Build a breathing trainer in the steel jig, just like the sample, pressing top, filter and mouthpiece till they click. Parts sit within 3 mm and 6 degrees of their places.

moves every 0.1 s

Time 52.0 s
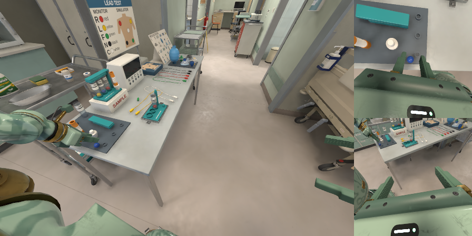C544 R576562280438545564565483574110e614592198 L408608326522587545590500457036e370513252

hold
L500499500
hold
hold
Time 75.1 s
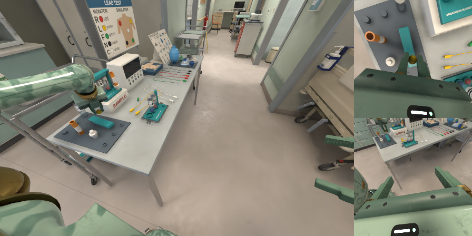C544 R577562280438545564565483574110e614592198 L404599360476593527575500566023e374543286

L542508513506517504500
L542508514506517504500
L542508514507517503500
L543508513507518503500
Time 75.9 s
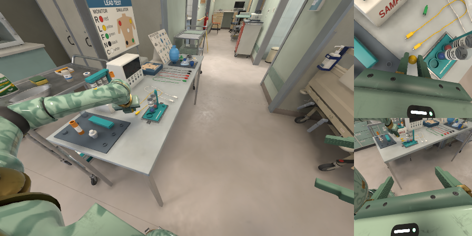C544 R577562280438545564565483574110e614592198 L440606371487583554597500522023e387558301

L542507512507517501500
L539507511507516500500
L530505508506512500500
L520503505504508500500
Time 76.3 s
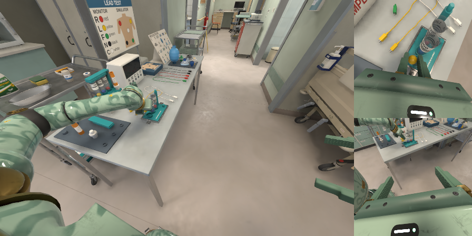C544 R577562280438545564565483574110e614592198 L456609376499578563600500501023e394564305

L510502503502504499500
hold
hold
hold
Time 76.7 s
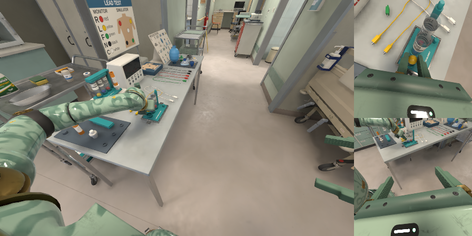C544 R577562280438545564565483574110e614592198 L459609377502577564600500497023e395565305

L500506499
L500513499
L500516499
L500514500
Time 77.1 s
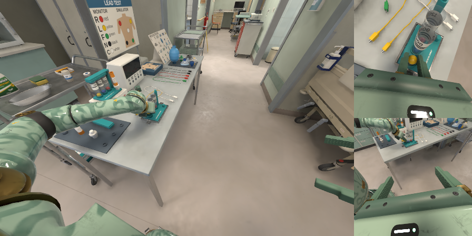C544 R577562280438545564565483574110e614592198 L459614377502577564600500497023e395567305

L500509500
L500503499500501500510
L500500499500501500508
hold
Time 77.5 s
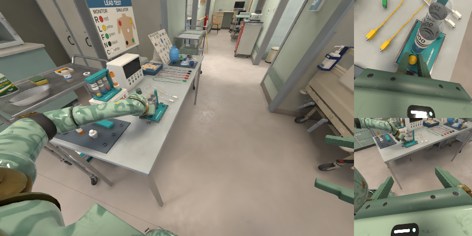C544 R577562281438545564565483574110e614592198 L459616377502577564600500497023e395568305

hold
hold
hold
hold
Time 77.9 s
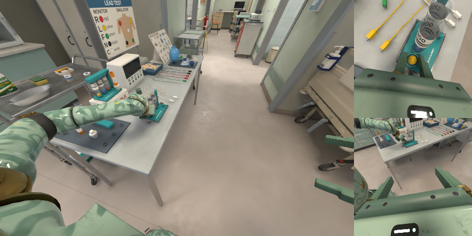C544 R577562281438545564565483574110e614592198 L459616377502577564600500496030e395568305

hold
L500492500
L497485500
L483480498500499500500
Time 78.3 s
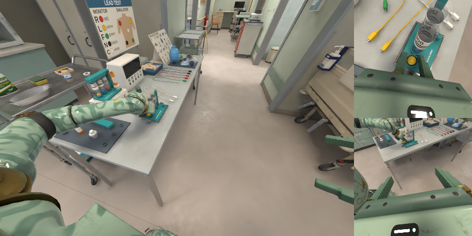C544 R577562280438545564565483574110e614592198 L459613377503577564600500496031e395566305

L467481496500498501503
L454484494500498500500
L447488493500497500500
L443489493500497500500
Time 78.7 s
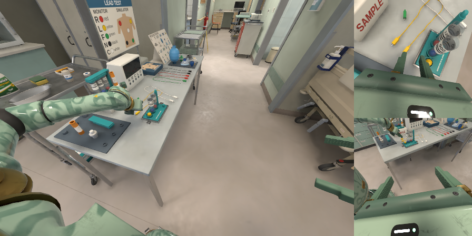C544 R577562280438545564565483574110e614592198 L441607375500576564600500500034e383556297

L443489493500497500504
L443489493500497500500
L444490493499497500500
L444490493499497500500
